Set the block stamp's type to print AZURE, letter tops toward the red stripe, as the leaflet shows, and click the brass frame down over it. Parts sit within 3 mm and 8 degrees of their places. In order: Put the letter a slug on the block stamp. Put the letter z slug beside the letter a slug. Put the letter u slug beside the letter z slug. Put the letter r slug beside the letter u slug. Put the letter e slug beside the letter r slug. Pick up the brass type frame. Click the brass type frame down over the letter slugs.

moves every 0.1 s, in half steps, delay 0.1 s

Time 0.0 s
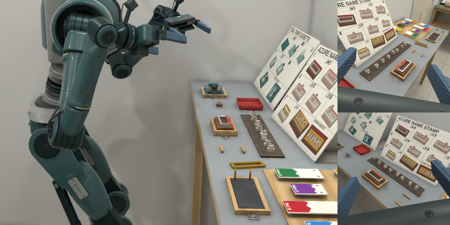C517 R502560601578524558563461432110e433616578 L527569715556522420417512446110e453614781

hold
B500498497
B500494489
B500487478
B501481467
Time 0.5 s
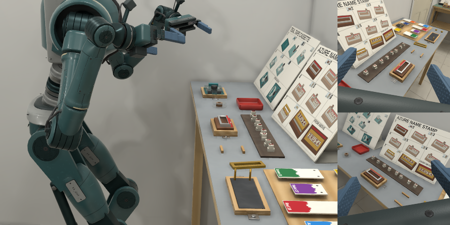C517 R499560597579524556561461431110e430616575 L528569710553522418415512448110e456614778

B501475458
B500470450
B500466443
B500464439
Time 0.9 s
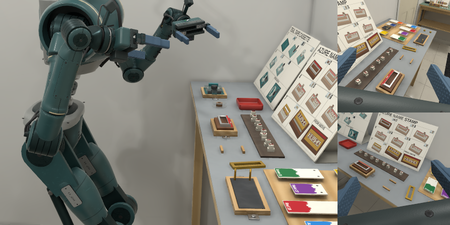C517 R488560575586524544550461423110e416616563 L532569683541522412409512461110e470614760

B500464437
B499464438
B499465440
B500468445
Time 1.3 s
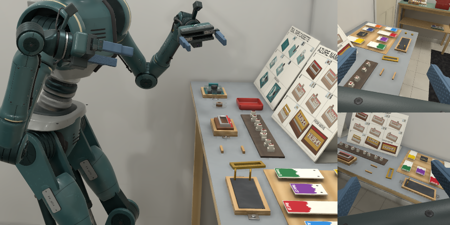C517 R471560552592524530538461416110e401616554 L531569652527522406404512476110e481614742

B500472451
B500476459
B500482469
B501488480
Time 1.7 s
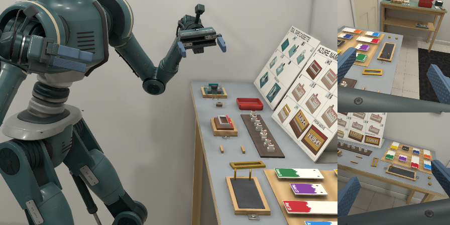C517 R453560535596524517526461412110e383616546 L527569626514522404401513489110e490614720

B501495491
hold
hold
hold
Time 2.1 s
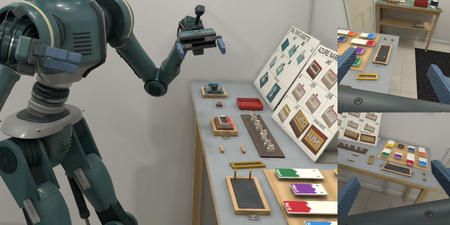C517 R450560533596524515524461411110e379616544 L526569622511522403401513491110e492614715

hold
hold
L502502499
L505508494504504499500
L512518486510508500500e522480506
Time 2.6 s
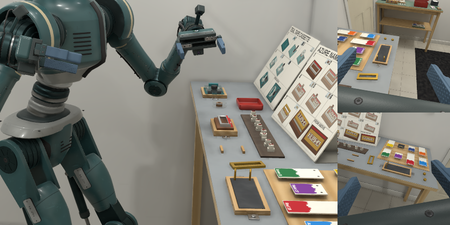C517 R450560533596524515524461411110e379616544 L526569622511522403401513491110e491614715

L520530480516512501500e534468512
L527542480520514503500e543458515
L537554483525514504500e547450517
L550562490531512505500e550440520
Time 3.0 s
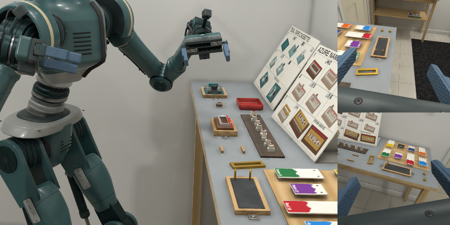C517 R450560533596524515524461411110e379616544 L530575618504532405401512500110e498608716

L564570505534510505500e548430524
L578576525534504505500e543426528
L589574546534498505500e535424531
L597568568534492505500e526422535
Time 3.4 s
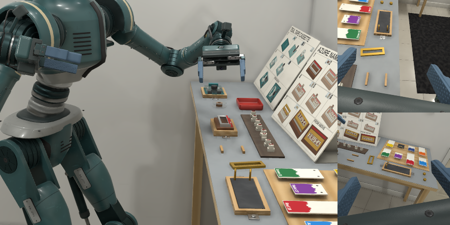C517 R450560532596524515524461411110e379616544 L542590618495553415401507510110e508595721

L601560587532488506500e519424533
L599550601526484505500e509430536
L590538608521482505500e502440533
L577528605517480503500e499452528
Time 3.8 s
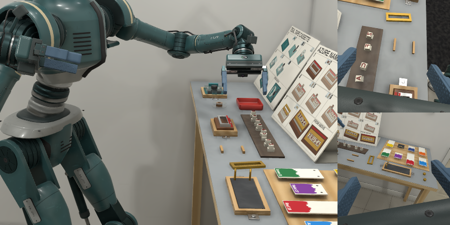C517 R450560532596524515524461411110e379616544 L565604638499571430400501502110e512576729

L562518594514482502500e498462521
L546512573511486502500e496468518
L527506547507492500500
L511502522
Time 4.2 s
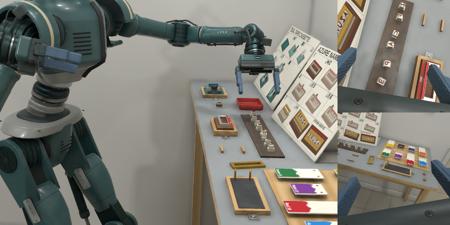C517 R450560533596524515524461411110e379616544 L576607655505577436400500492110e511571733

L502500506500498500500
hold
hold
L500508490502500499460
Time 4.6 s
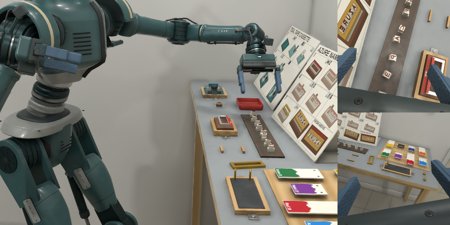C517 R450560532596524515524461411110e379616544 L577607657506577437401500490110e511570734

L499520481502500499460
L497536465503500500460
L496548454501500502460
L496554448500500500460
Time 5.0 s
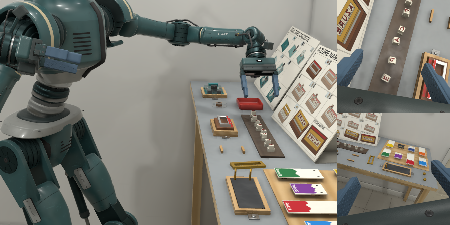C517 R450560533596524515524461411110e379616544 L577612652506578438400500490083e513573730

L498556450500498500460
L499544461502498499460
L498528474502500499466
L500512490
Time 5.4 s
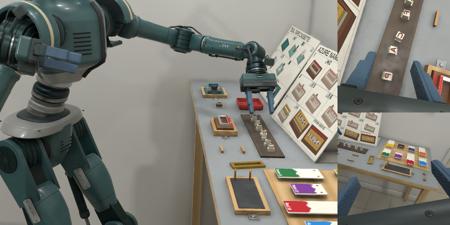C517 R450560532596524515524461411110e379616544 L576622644507578438401500489051e514576726

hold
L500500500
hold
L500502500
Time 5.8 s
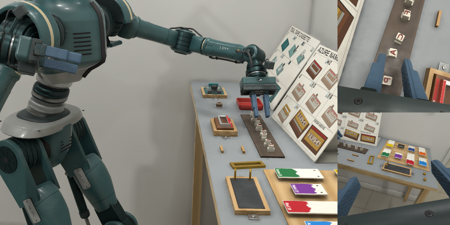C517 R450560532596524515524461411110e379616544 L576623642507579439401501490026e515577725

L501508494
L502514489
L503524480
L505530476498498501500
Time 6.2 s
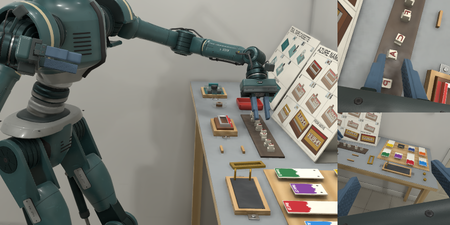C517 R450560532596524515524461411110e379616544 L576625641507579439401500490026e515578724

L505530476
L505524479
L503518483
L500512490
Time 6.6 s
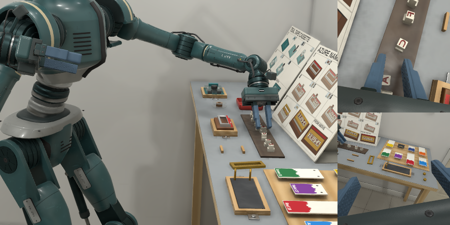C517 R450560532596524515524461411110e379616544 L577631636507578438401500489026e516581719

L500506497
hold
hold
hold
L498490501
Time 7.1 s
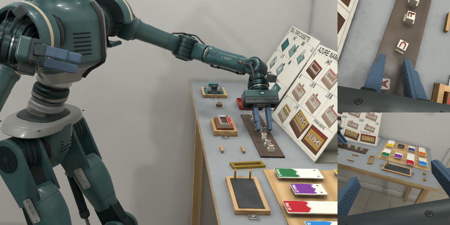C517 R450560532596524515524461411110e379616544 L577632635507578438401500489026e517581718

L499480506
L500462520500496500500
L498452538500494500500
L498458554502490499500
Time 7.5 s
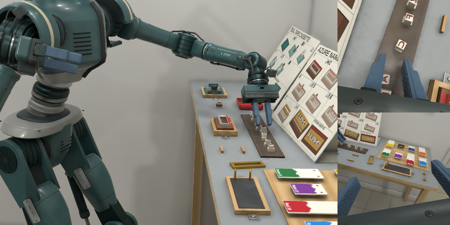C517 R450560532596524515524461411110e379616544 L577625639508578439401500487026e516578723

L498476558500488500500
L500496547501490502500
L501506529501494502500
L501506512
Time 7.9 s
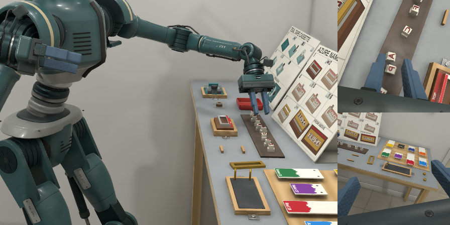C517 R450560533596524515524461411110e379616544 L577623648512579440402500480026e512576729

L501504504500498500500
hold
hold
L501506494
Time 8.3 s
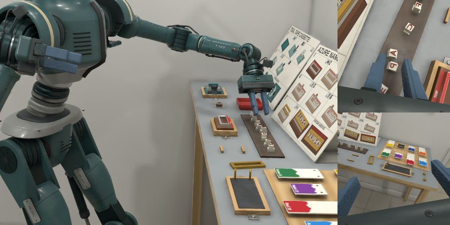C517 R450560532596524515524461411110e379616544 L577623649513579440402500479026e512576730

L502514489
L504524482
L506530478
L505530476
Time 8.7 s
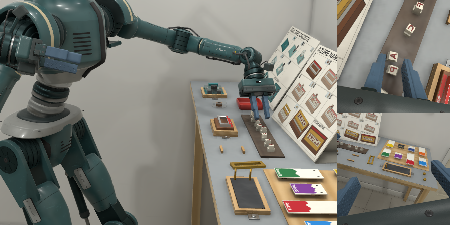C517 R450560532596524515524461411110e379616544 L578627647513579440402500479026e512577728

L506526481
L505518486
L501510492
L501504494
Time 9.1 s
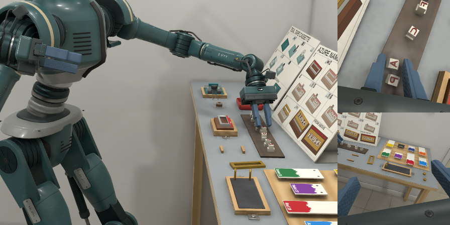C517 R450560532596524515524461411110e379616544 L579632643513579440402500479026e514580724

hold
L500500500
hold
L500500500500500500484
hold
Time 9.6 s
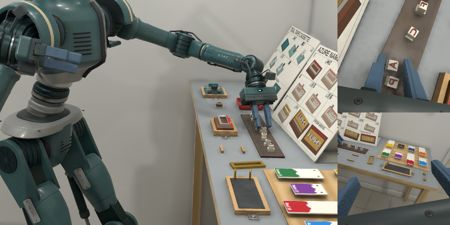C517 R450560532596524515524461411110e379616544 L579632643513579440402500479026e514580724

L500500500
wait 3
L500500500500500500496
L500498500
L498490501
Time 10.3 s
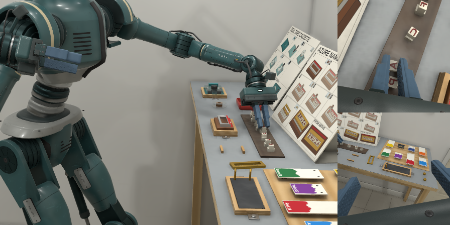C517 R450560532596524515524461411110e379616544 L579632643513579440402500479013e514580724

L492476503500502500500
L475454506500506500500
L452436508500510500500
L426438515500512500500
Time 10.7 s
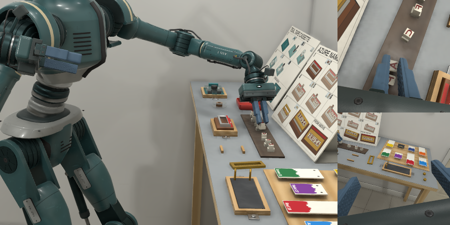C517 R450560532596524515524461411110e379616544 L575625644512579440402500481013e512576729

L405452520500516503500
L395478523500520503500
L398498520500520500500
L422514515500518500500
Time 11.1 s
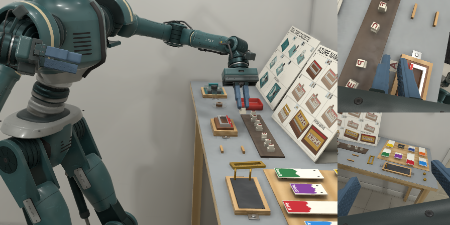C517 R450560532596524515524461411110e379616544 L559617647506579439400500491013e507572738

L450516510500514503500
L478512504
hold
hold
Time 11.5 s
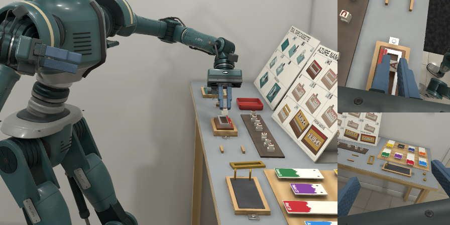C517 R450560532596524515524461411110e379616544 L547619650499579438400499500013e502570743

hold
L501502494
L502502489
L501506482e510502490
L502508479
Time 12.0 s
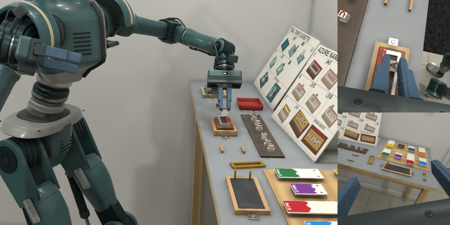C517 R450560532596524515524461411110e379616544 L547620648499579438400499500013e503570743

L501514484
L500520490
L499520496
L500518497
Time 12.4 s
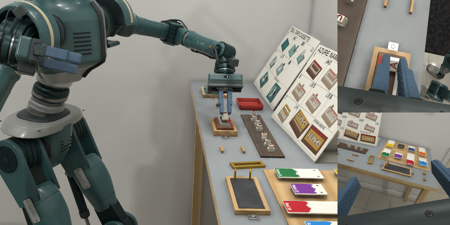C517 R450560532596524515524461411110e379616545 L547622645499579439400499500013e504572740

L500516500
L500514500
L500510500
L502506499
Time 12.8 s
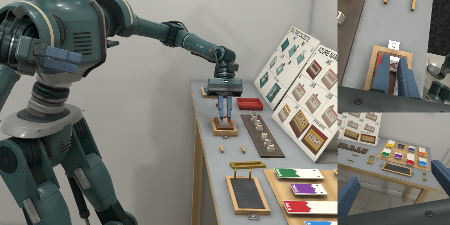C517 R450560532596524515524461411110e379616545 L547626645499579439400499500013e505573740

hold
L500502500
hold
hold
L500500500500500500513
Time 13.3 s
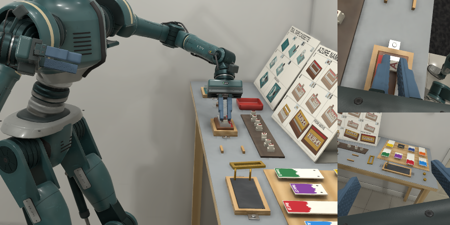C517 R450560532596524515524461411110e379616545 L547627645499579438400499500013e505573740

hold
hold
hold
hold
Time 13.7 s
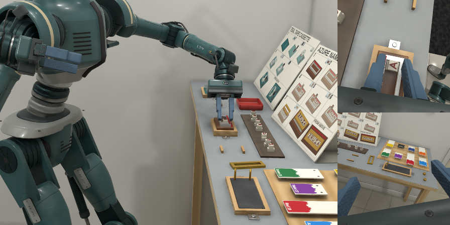C517 R450560532596524515524461411110e379616545 L547627645499579438400499500026e505573740

hold
L502490499
L504480495
L517462485499502498500
L528452474499504498500
L546454458498508501500
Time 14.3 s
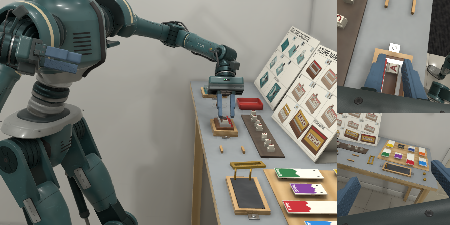C517 R450560533596524515524461411110e379616545 L549623643499579438400500501026e506573739

L558466444498510501500
L566480434497510500500
L569494432497508500500
L568508430497508500500
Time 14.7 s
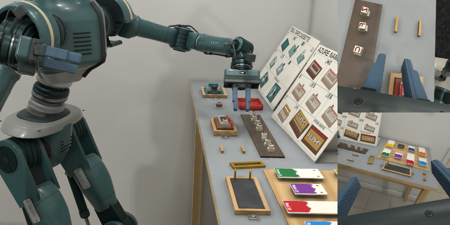C517 R450560532596524515524461411110e379616545 L560615633495578437400499507026e515576726

L567520429497510500500
L558530430499510498500
L549534434499508498500
L532530449499506498500
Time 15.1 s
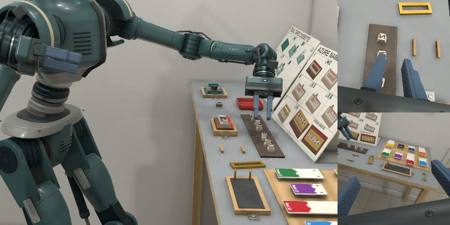C517 R450560532596524515524461411110e379616545 L573619618490576436401499515026e523578704

L516524468499504498500
L507514485
hold
L501502502500500500500
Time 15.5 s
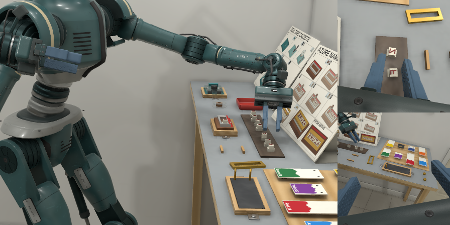C517 R450560532596524515524461411110e379616545 L577623610488576436402499518026e525579692

L501500502
hold
L500500497
L500506493500496500500
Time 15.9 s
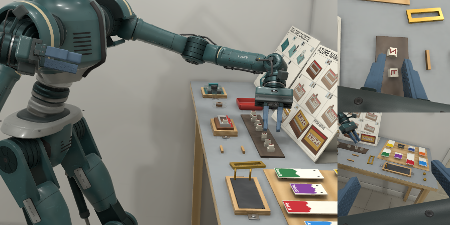C517 R450560532596524515524461411110e379616545 L577624610488576436402499518026e525579691

L498514487500494500500
L495524479500492500500
L497528472500490500500
L497528472
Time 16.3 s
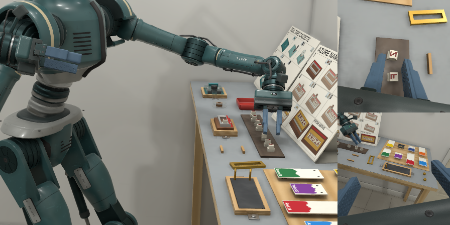C517 R450560532596524515524461411110e379616545 L577626608490576436401500515026e524580691

L498526477500496500500
L498518484
L498512491
hold
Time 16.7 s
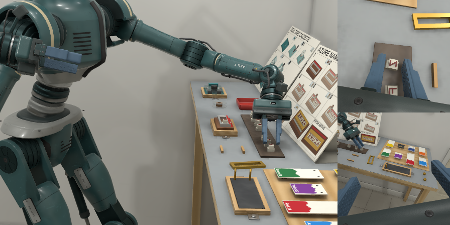C517 R450560532596524515524461411110e379616545 L576631603492576435401499511026e523582687

L500502497
hold
hold
L500500500500500500483
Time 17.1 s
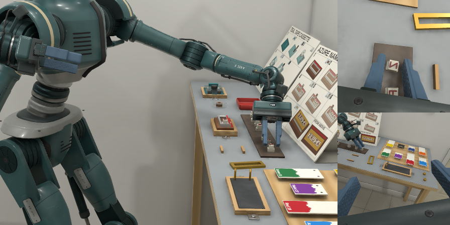C517 R450560532596524515524461411110e379616545 L576632602492576435401499511026e523582686

hold
hold
hold
hold
